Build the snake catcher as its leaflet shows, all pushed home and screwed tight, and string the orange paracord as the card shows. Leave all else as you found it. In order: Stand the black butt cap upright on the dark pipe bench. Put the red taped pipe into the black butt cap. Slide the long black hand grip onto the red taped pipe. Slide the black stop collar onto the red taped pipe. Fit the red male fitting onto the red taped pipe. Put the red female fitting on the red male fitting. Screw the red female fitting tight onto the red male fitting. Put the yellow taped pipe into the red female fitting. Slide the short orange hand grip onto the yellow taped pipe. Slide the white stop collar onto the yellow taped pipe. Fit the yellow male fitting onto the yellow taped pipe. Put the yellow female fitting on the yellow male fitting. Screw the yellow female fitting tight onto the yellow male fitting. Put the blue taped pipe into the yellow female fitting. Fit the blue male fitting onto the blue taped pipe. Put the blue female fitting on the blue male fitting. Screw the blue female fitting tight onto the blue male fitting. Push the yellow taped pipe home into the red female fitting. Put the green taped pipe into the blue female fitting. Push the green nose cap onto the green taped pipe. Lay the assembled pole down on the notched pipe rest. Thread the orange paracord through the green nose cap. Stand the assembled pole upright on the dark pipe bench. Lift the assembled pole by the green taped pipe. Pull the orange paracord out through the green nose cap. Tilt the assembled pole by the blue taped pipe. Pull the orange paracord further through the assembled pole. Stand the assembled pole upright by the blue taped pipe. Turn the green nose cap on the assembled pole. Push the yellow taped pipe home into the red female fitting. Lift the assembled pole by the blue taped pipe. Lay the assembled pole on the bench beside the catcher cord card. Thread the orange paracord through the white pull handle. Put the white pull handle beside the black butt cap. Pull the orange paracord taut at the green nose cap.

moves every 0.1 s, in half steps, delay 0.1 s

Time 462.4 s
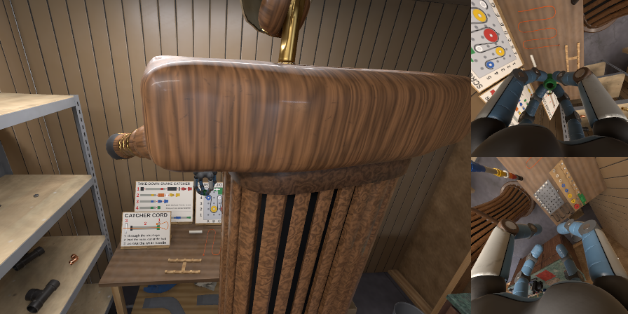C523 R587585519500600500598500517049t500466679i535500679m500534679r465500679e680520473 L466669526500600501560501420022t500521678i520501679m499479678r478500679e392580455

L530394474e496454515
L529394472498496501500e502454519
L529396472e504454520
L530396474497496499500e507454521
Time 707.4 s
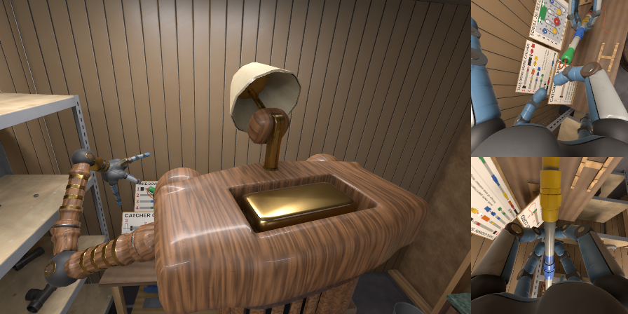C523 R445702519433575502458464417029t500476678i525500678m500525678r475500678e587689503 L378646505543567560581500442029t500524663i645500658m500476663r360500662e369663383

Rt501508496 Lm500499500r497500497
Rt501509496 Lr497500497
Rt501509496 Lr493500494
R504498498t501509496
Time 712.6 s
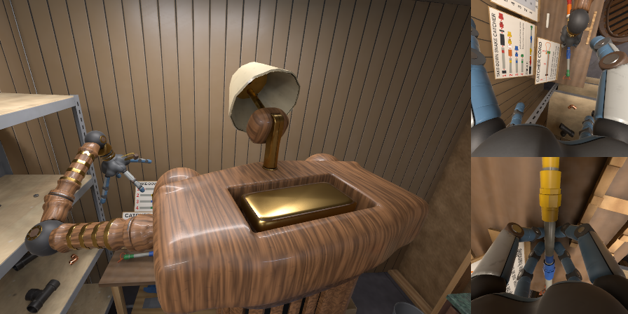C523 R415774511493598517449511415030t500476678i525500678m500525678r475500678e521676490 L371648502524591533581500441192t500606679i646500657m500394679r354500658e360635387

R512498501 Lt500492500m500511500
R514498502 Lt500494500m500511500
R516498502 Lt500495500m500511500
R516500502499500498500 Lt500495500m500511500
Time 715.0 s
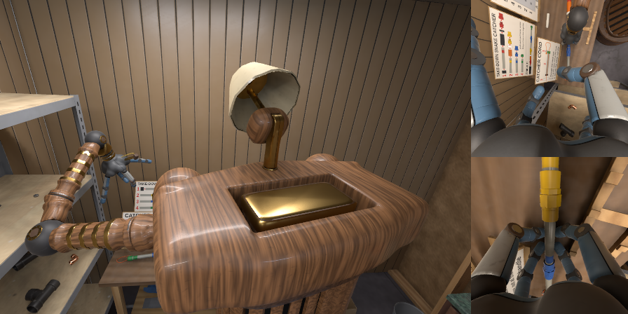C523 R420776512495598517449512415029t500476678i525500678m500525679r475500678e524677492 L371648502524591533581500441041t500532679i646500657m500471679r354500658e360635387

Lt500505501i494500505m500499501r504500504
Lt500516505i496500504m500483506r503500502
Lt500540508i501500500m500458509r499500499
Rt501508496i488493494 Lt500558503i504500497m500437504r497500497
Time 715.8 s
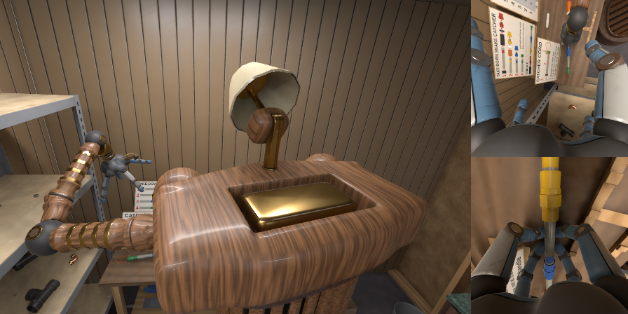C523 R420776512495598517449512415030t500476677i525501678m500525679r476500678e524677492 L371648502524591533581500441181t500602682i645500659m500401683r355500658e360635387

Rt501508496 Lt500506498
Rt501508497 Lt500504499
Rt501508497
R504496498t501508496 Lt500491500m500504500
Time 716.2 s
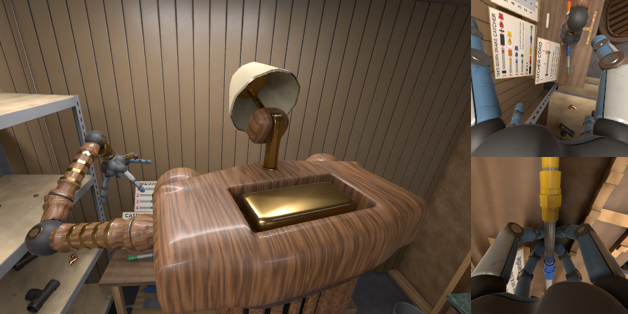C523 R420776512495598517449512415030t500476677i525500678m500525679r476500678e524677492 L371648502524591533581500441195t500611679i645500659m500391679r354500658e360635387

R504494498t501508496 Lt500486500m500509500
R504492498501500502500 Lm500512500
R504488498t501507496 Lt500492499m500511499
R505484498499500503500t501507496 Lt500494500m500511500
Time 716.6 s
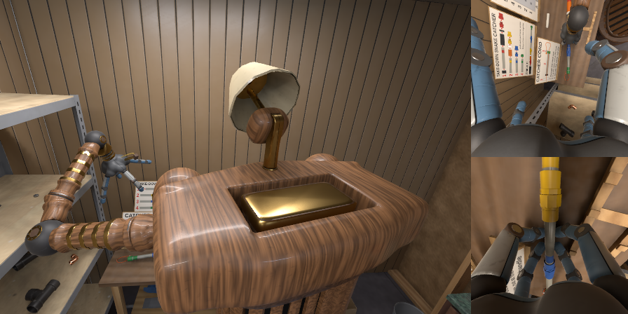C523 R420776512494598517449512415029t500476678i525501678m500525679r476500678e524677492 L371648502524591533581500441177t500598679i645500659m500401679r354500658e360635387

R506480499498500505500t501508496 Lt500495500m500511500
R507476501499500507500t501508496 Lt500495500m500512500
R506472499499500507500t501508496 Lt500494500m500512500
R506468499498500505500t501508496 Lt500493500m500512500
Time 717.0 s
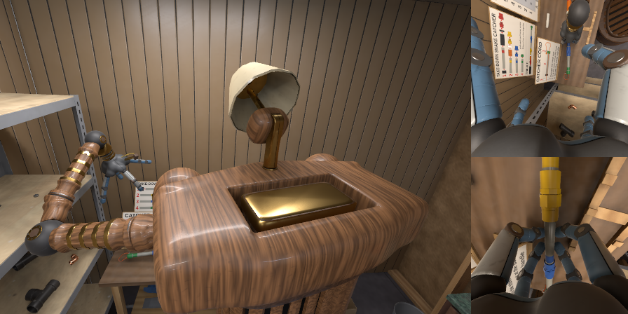C523 R420772513490598516449509415030t500476677i525501678m500525679r476500678e528678494 L371648502524591533581500441156t500591679i645500659m500415679r354500658e360635387

R509464500499500507500t501508496 Lt500492500m500512500
R509460500499500507500t501508496 Lt500492500m500512500
R511458500497500508500t501507496 Lt500492500m500512500
R512456501497500508500t501507497 Lt500492500m500512500
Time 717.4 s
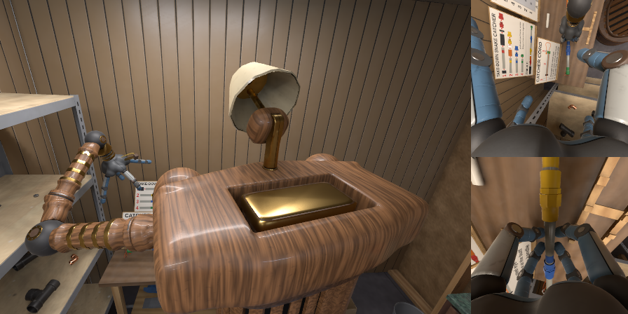C523 R421764513485598515448506415030t500476677i525501678m500525679r476500678e534679498 L371648502524591533581500441133t500581679i645500659m500429679r354500658e360635387

R513456501497500508500t501507497 Lt500492500m500512500
R513454501498500510500t501508497e526496519 L503498497t500492500m500512500
R514454502498500510500t501508496 L503502497t500490500m500512500
R514454502497500508500t501508496 L503508497498502501500t500488500m500512500
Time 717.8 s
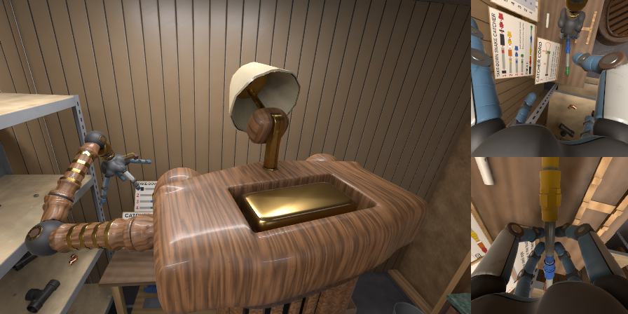C523 R423754513478597514448501415030t500476678i525501678m500525679r476500678e542679502 L371649501524591533581500441109t500571679i645500659m500443679r354500658e360635387

R516454502495500509500t501508496 L500516496497504503500t500488500m500512497
R516454502496500511500t501507496 L499522494499504503500t500488500m500512492
R517456503499500512500t501507496 L501528493499506503500t500488500m500511489
R517456503498500510500t501508496 L499532492497508503500t500487499m500511487
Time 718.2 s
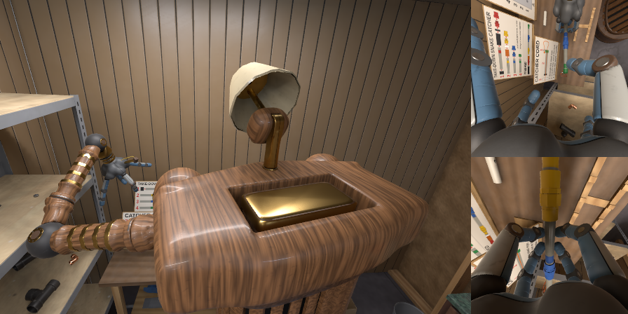C523 R426743514470595512448494415030t500476678i525500678m500525679r476500678e552681505 L370654500524592531579500438075t500554679i645500659m500460672r354500658e360638387

R519456503496500511500t501508497 L499534492496508502500t500487494m500510491e502508499
R521456502496498511500t501508497 L499536492496508502500t500488489m500504495
R521458502498498510500t501508497 L498538490497508503500t500490488m500503498
R521460504498500510500t501508496 L496538491497508503500t500488489m500502499
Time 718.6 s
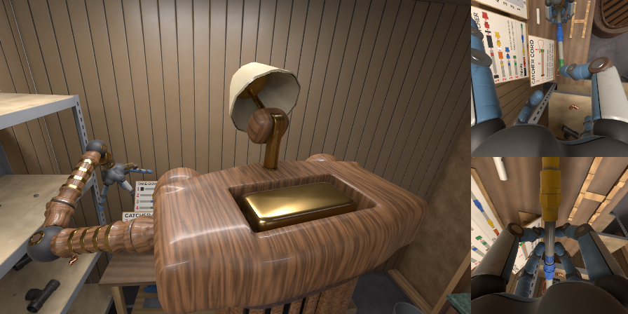C523 R429735515464593509449489415030t500476678i525500678m500525679r476500678e558682506 L369662499525593527575500434052t500540671i645500659m500468663r354500658e361640386

R519462504498500510500t501508496e527498507 L498538490495508504500t500494499i501500499m500504499r501500501
R519464504498500510500t501508496e524496509 L498536490495508504500t500504505m499500500r499500500
R519468503497500508500t501507496 L499534492497506503500t500503502m500500501
R516474502496500506500t501507496 L499532492497506503500t500498495i502500498
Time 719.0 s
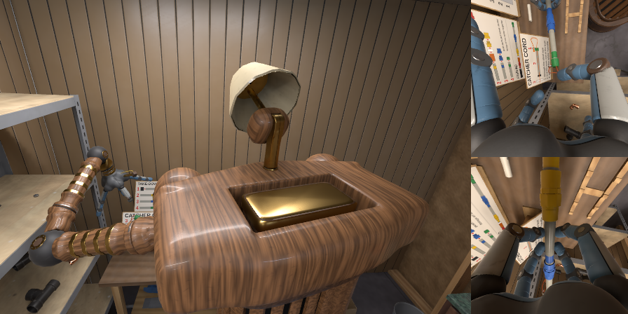C523 R433728516457590508450484415030t500476678i525501678m500525679r476500678e566683507 L367671497524594523571500429046t500536669i644500660m500470662r354500657e362643385

R514476502498500505500t501507496r511507495 L499526494499506503500t500494494
R513480501500500504500t501508496 L500520496499504503500t500497497m500501500
R511484500500500504500t501508496i488494494 L502514495499504503500t500500499i501500499m500504498r503500502
R509488500t501508496m493487493 L502508495t500500499i502500498m500500499r501500500
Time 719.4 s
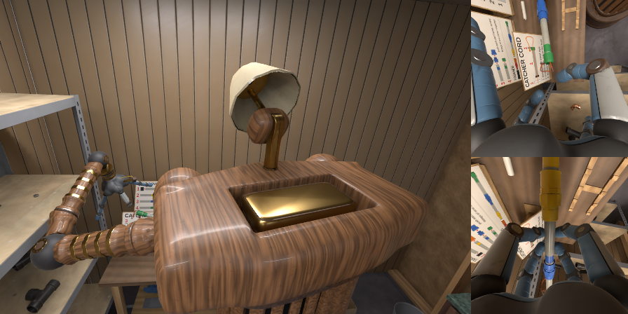C523 R435723516453588507451481415030t500476678i525500678m500525679r476500678e570684507 L366677496523595521568500426042t500531663i643500660m500470663r354500657e362646384

R506490499499500503500t501508496 Lt500501500m500501499
Rt501508496 L502498499t500499499i500500499m500503498r503500503
Rt501508496 Li496500503m500504498r505500504
Rt501508496 Lt500498500i505500496m500499501r499500499
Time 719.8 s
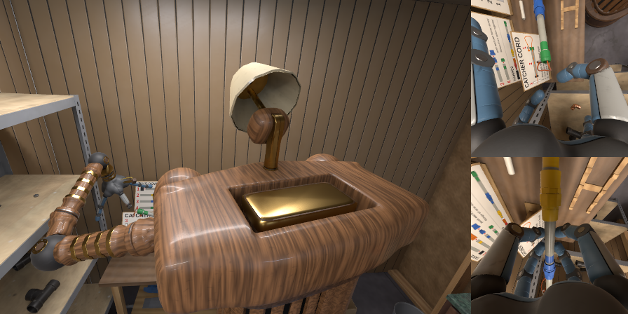C523 R436722516452588507451480415030t500476678i525501678m500525678r476500678e571684507 L366678496523595521567500426038t500531662i639500664m500473661r357500660e363647384

Rt501508496 Li507500494m500497502
R505496498t501508496 Li510500491
Rt501508496 Li505500496r498500499
Rt501508496 Li503500497
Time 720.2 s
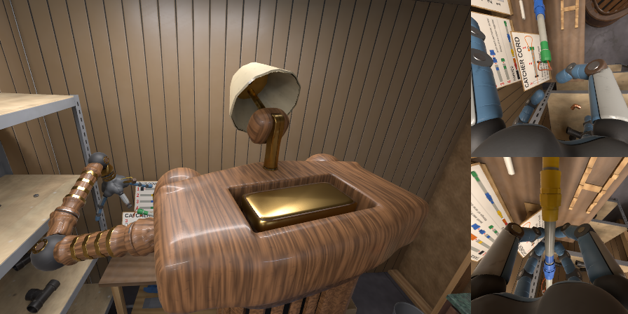C523 R436722516452588507451480415030t500476678i525501678m500525678r475500678e571684507 L366678496523595521567500426039t500530663i644500660m500471663r355500658e363647384

Rt501508496
Rt501508496
Rt501508496 Lt500499500m500501500
Rt501508496 L506502499t500493500m500507500
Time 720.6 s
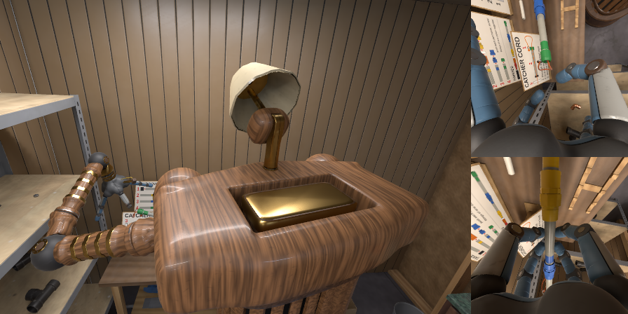C523 R436722516452588507451480415030t500476678i525501678m500525678r475500678e572684507 L366678496523595521567500426040t500530663i646500657m500471663r354500658e363647384

Rt501508496 L509508500t500488500m500512500
Rt501507496 L512516501t500497500m500502500e501502506
Rt501507496 L514522502t500498498i496500503m500504497r503500502
Rt501507496 L515528504t500497500i500500501m500503500r500500499
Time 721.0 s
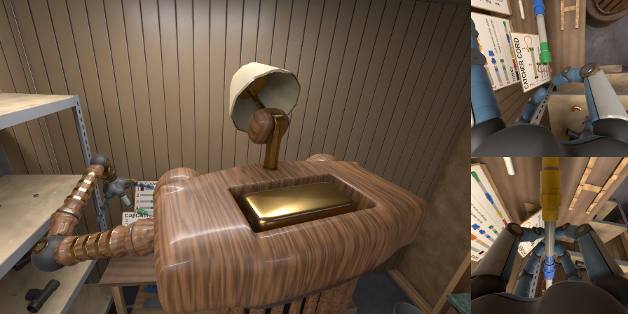C523 R436722516452588507451480415030t500476678i525501678m500525678r475500678e572684507 L367681497523595521567500426025t500522663i646500657m500478663r354500658e363648384

Rt501508497 L518532505500500500500t500498499m500503499r500500499
Rt501508497 L518532505t500497499i496500503m500504498r504500503
Rt501508497 L517530503t500500501i498500502m500500501r501500501
Rt501508496 L515526504t500500501i501500499m500500501r498500499
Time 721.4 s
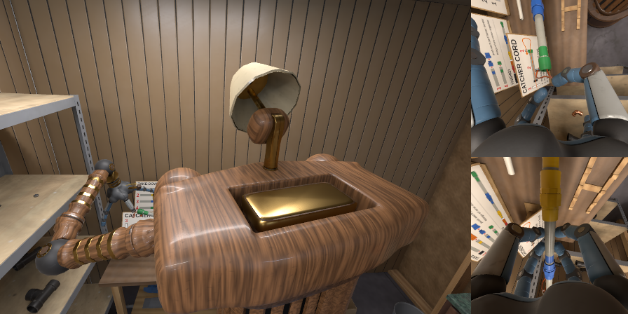C523 R436722516452588507451480415030t500476678i525501678m500525678r475500678e572684507 L370688498523595521567500426019t500520661i643500660m500481661r357500660e364652384

Rt501508496 L512524503t500499500i500500501m500502500r500500501
Rt501508496 L510518502t500497498i493500505m500505497r505500504
Rt501507496 L507514501t500498500i502500498m500502500r499500499
Rt501507496 L507512501t500499500i502500498m500501500r499500499
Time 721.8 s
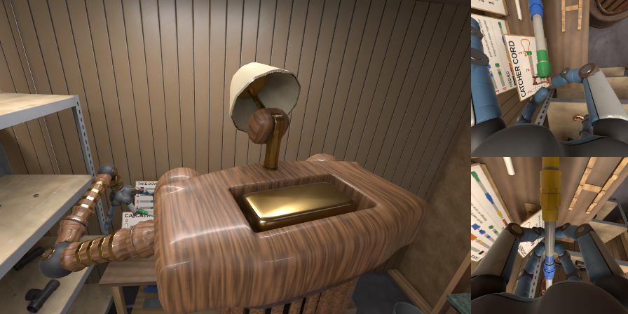C523 R436722516452588507451480415029t500476678i525501678m500525678r475500678e571684507 L372693499523595521567500426015t500518661i640500662m500484661r359500662e366656385

Rt501507496 L507510501t500501501i506500495m500498502r496500496
Rt501508496 Lt500499500m500500501r498500498
Rt501508496m493488494 L504500498t500500501m500499501r498500498
Rt501508496 Lt500499500m500501500r499500500
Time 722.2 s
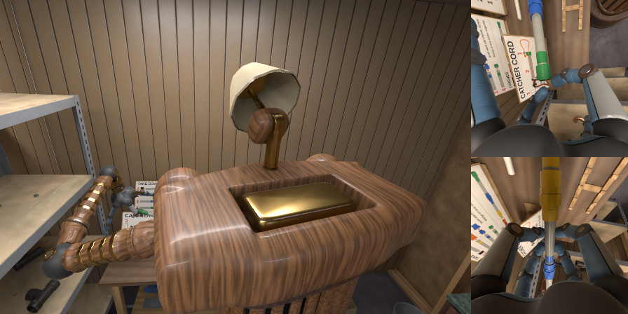C523 R436722516452588507451480415030t500476678i525501678m500525678r475500678e571684507 L373696500523595521567500426015t500517662i645500658m500483662r355500658e367657385

Rt501508496 Li501500499m500500501r499500499
Rt501507496
Rt501507496 L502500499501502497500
Rt501507496 L499502498506502493500e501504497
Rt501507497 L497506499510502489500
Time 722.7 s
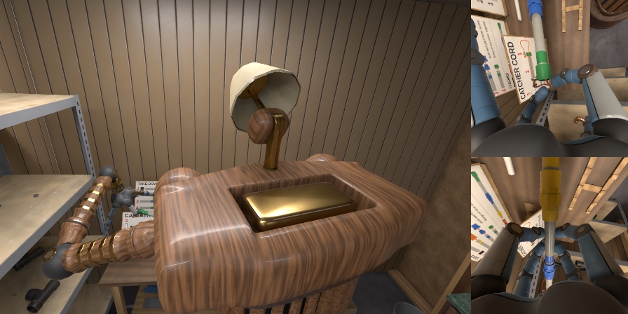C523 R436722516452588507451480415030t500476677i525501678m500525678r476500678e571684507 L373696500525594522567499425015t500517662i646500657m500483663r354500657e367658384

Rt501507497 L495510498514504487500
Rt501507497 L497510497510504489500
Rt501508496 L502508499506502493500
Rt501508496
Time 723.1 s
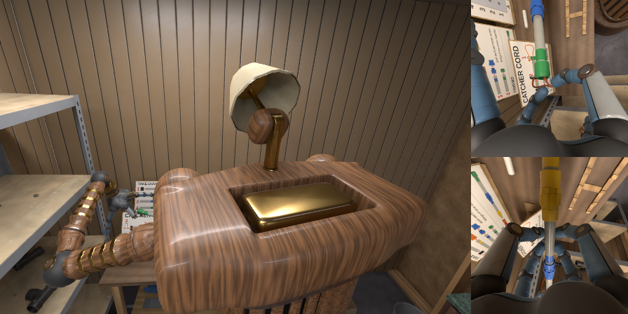C523 R436722516452588507451480415030t500476678i525501678m500525678r476500678e572684507 L372698500534590528565500424015t500517662i646500657m500483663r354500657e369663381

Rt501508496
Rt501507497
Rt501507497r512507494
Rt501507497 Lt500499500m500502499
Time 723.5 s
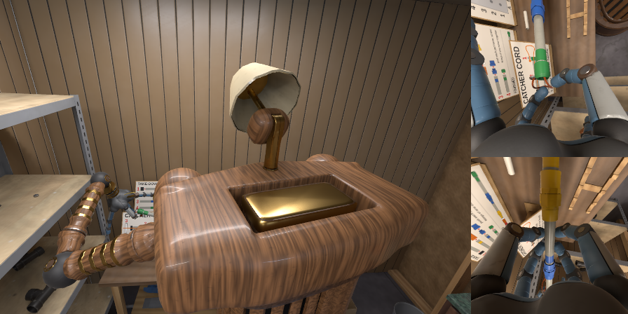C523 R436722516452588507451480415030t500476678i525501678m500525678r475500678e572684507 L372699500534590528565500424015t500517662i646500657m500483663r354500657e369663381

Rt501508496 Lt500496500m500506499
Rt501508496
Rt501508496 Lt500496501m500505500
Rt501507496i487493494 Lt500496500m500505500
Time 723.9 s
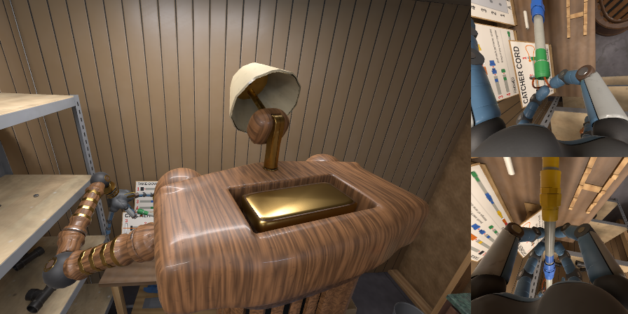C523 R436722516452588507451480415030t500476678i525501678m500525678r476500678e571684507 L372699500534590528565500424005t500513663i646500657m500488663r354500657e369663381

Rt501507496 Lt500495500m500505500
Rt501507496 Lt500495500m500505500
Rt501507497 Lt500495500m500506501
Rt501507497 Lt500494499m500507500
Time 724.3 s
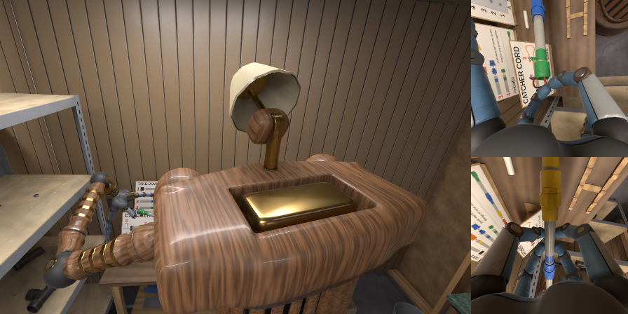C523 R436722516452588507451480415030t500476677i525500678m500525678r476500678e571684507 L372699500534590528565500424000t500510664i646500657m500491665r354500657e369663381

Rt501507497 Lt500496497i499500501m500505496r501500501
Rt501508496 Lt500493494i496500504m500509493r503500503
Rt501508496 Li493500506r506500505
Rt501508496 Li492500506m500509495r508500506
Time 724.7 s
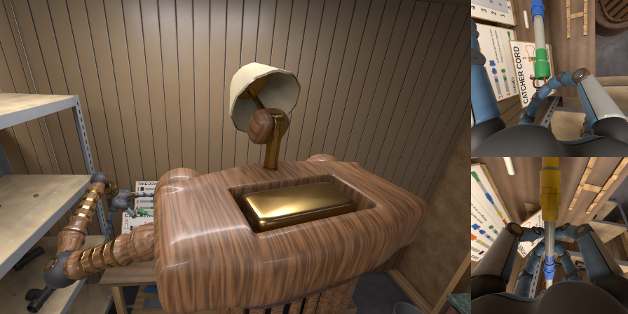C523 R436722516452588507451480415030t500476678i525500678m500525678r476500678e571684507 L372699500534590528565500424000t500509665i644500659m500493665r356500659e369663381

Rt501507497 Li492500506r508500506
Rt501507497 Li492500506r508500506
Rt501507496 Li492500505r507500505
Rt502508496 Li492500505r508500505
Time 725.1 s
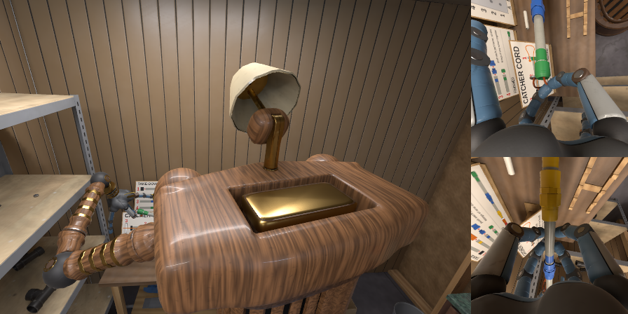C523 R436722516452588507451480415030t500476678i525500678m500525678r476500678e571684507 L372699500534590528565500424000t500509665i634500667m500494665r365500666e369663381

Rt502508496 Li492500505r508500505
Rt501507497 L499496498i493500504
Rt502507497 L497494497i494500504r505500503
Rt502507497 L493492494i495500503r505500503
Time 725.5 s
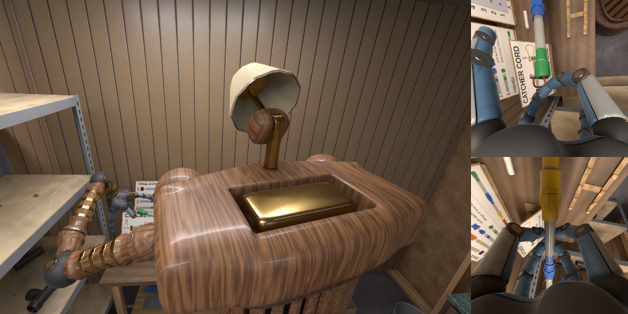C523 R436722516452588507451480415030t500476678i525500678m500525678r476500678e571684507 L371698500534590528565500424000t500509665i625500672m500494665r373500671e369663381

Rt502507496 L489490494r505500503
Rt502507496 L489484496
Rt502507496 L494480496
Rt502507497 L497478497
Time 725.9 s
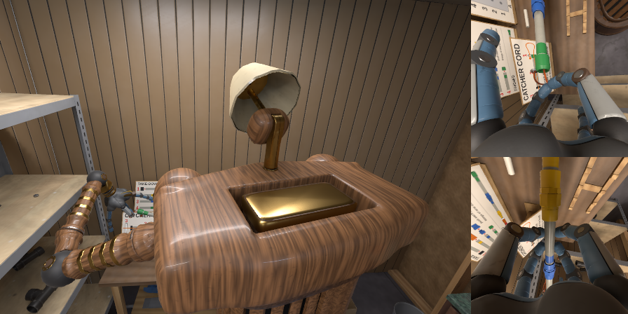C523 R436722516452588507451480415030t500476678i525500678m500525678r476500678e571684507 L368696499534590528565500424000t500509665i622500674m500494665r378500674e368662381

Rt501507497 L498476496
Rt502507497 L501474497
Rt502507496 L501474497
Rt502507496 L499478498
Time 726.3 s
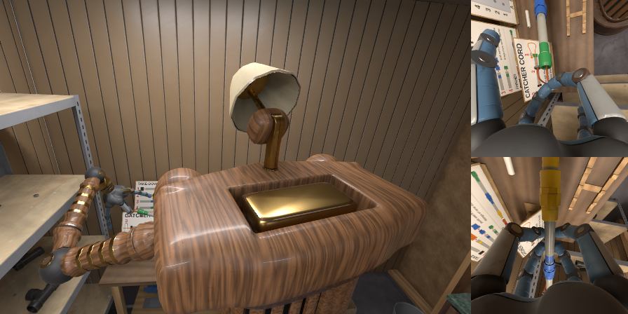C523 R436722516452588507451480415030t500476678i525500678m500525678r476500678e572684507 L367691499534590528565500424000t500509665i622500674m500494665r379500674e367659382

Rt502507496 L499480498e494482505
Rt502507497 L501484497
Rt501507497i487493493 L503488497
Rt502507497 L504494498
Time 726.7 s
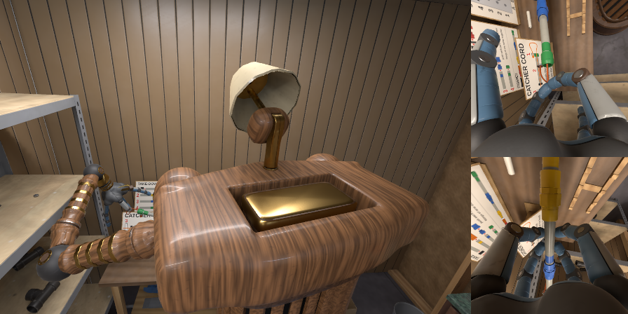C523 R436722516452588507451480415030t500476678i525500678m500525678r476500678e572684507 L367688499534590528565500424000t500509665i622500674m500494665r379500674e366656382

Rt502507497
Rt502507497
Rt502507497
Rt502507497
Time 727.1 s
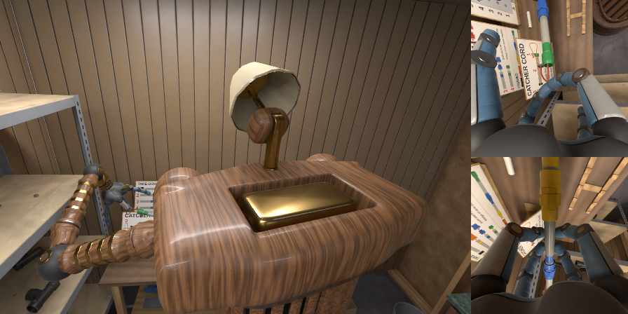C523 R436722516452588507451480415030t500476678i525500678m500525678r476500678e572684507 L367687499534590528565500424000t500509665i622500674m500494665r379500674e366656382

Rt502507496
Rt502507496
Rt502507496
Rt502507497
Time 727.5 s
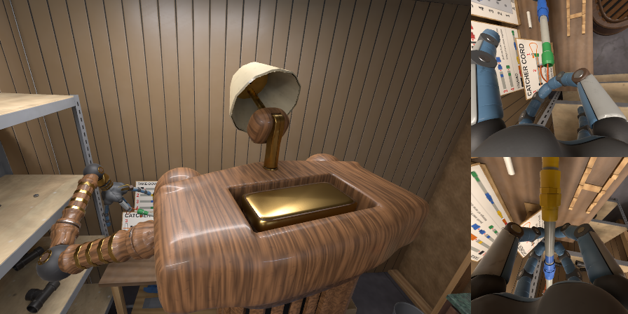C523 R436722516452588507451480415030t500476678i525500678m500525678r476500678e572684507 L367687499534590528565500424000t500509665i622500674m500494665r379500674e366656382

Rt502507497
Rt502507497
Rt502507497
Rt502507497
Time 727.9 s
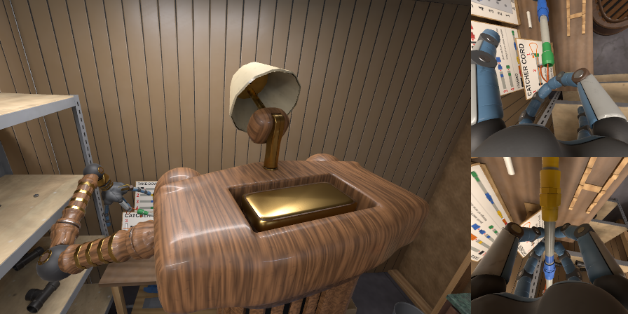C523 R436722516452588507451480415030t500475678i525500678m500525678r476500678e572684507 L367688499534590528565500424000t500509665i622500674m500494665r379500674e366656382

Rt502507497
Rt502507496
Rt502507496
Rt502507496 L502490499
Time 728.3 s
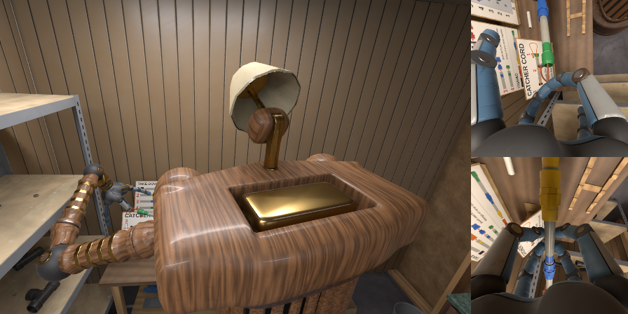C523 R436722516452588507451480415030t500476678i525500678m500525678r476500678e572684507 L367688499534590528565500424000t500509665i622500674m500494665r379500674e366656382

Rt502507497 L501482502
Rt502507497 L499472503501498502500
Rt502507497 L496464506501496502500
Rt502507497i488493494 L494456507500496500500
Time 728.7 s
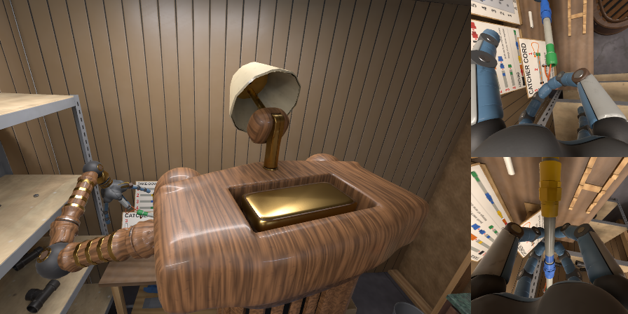C523 R436722516452588507451480415030t500476678i525500678m500525678r475500678e572684507 L366683500533590529565500424000t500509665i621500674m500494665r379500674e365654383

Rt502507497 L494452507500496500500
Rt502507497 L495450509500496500500
Rt502507497 L495448509500496500500e488466518
Rt502507497 L492454508500496500500e489466516
